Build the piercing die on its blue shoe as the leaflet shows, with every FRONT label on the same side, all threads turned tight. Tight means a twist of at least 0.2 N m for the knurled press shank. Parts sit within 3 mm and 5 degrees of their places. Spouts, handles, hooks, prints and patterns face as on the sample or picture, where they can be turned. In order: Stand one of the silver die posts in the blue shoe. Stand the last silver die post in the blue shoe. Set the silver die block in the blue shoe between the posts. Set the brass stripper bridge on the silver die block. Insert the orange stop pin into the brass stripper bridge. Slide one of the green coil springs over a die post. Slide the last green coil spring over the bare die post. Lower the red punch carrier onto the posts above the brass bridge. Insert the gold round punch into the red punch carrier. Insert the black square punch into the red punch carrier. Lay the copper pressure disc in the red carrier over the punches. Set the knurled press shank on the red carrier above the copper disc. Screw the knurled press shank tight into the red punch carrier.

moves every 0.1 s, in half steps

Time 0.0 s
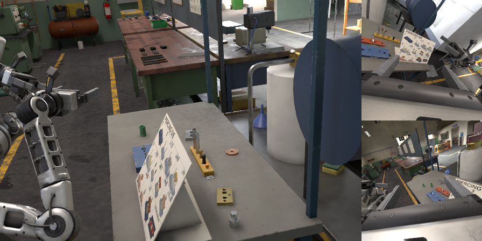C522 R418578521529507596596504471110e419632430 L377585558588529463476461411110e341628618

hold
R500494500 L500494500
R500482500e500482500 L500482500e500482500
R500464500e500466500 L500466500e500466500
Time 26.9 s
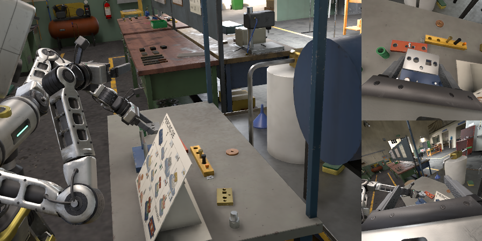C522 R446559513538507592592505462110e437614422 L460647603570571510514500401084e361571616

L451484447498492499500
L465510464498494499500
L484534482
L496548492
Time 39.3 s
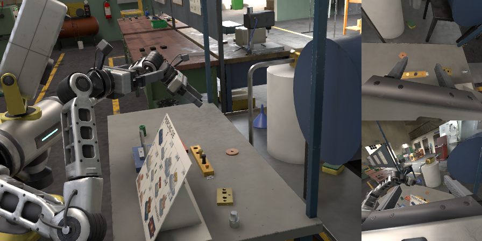C522 R473559487560507580580505440110e442614401 L510611567571570497495500400070e419601610

hold
Le504518498
Le509522495
Le509522495
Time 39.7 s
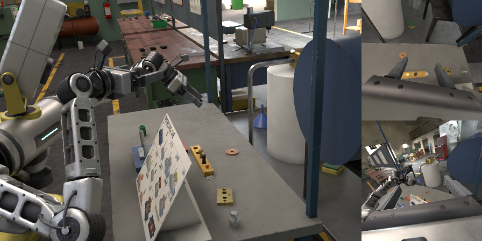C522 R473559487560507580580504440110e442614400 L510611567571570497495500400070e421605609

Le509520495
Le509518495
hold
hold
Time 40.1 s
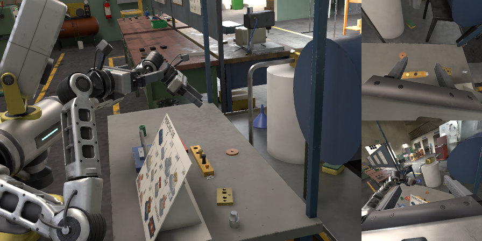C522 R473559487560507580580505440110e442614400 L510611567571570497495501400070e422609608

L509514489501510506500
L519530474501522511500e503466505
L530550460503534518500e515438504
L537562448505546522500
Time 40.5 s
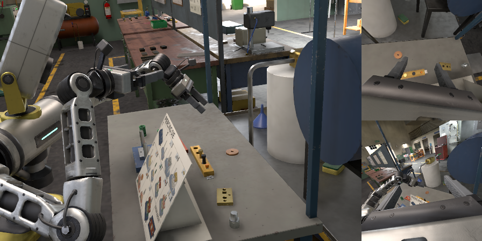C522 R473559487560507580580504440110e442614400 L514617562564576487480501402070e424601609

L540570442507552523500e553412486
L539572439509554523500e571426470
L533574437512556523500e585448456
L529576433515558523500e595468443
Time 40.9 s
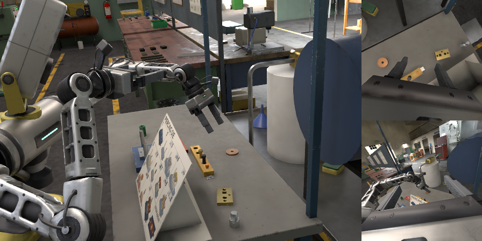C522 R473559487560507580580504440110e442614401 L522633550540587473443500418070e439585602

L522574432518556520500
L513572433519556518500
L506570435521556515500
L501572436524556512500
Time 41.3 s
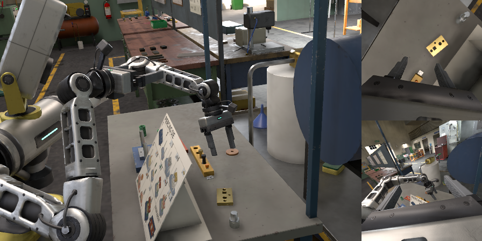C522 R473559487560507580580504440110e442614400 L526649535515595474414500449070e458582587

L495572434525554510500
L490568433525554507500
L489566437525552505500
L490560443524546502500
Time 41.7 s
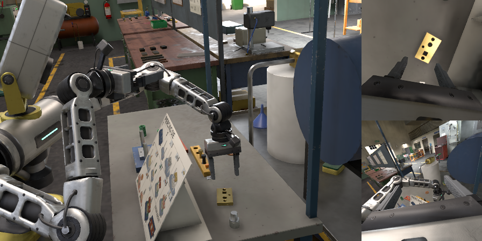C522 R473559487560507580580504440110e442614400 L524664520501599490401500488070e471585569

L493546455518536500500
L496528471511524499500
L497514487506512499500
hold
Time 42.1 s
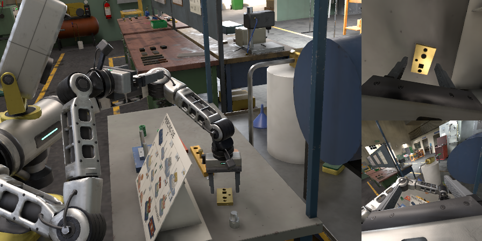C522 R473559487560507580580504440110e442614400 L523672513500600500400500508070e475588559

hold
hold
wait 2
L503498500
hold
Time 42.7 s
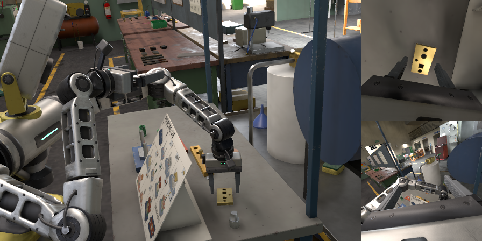C522 R473559487560507580580505440110e442614400 L523672513500600500400500508070e475588559

hold
hold
L497512500
L496526499
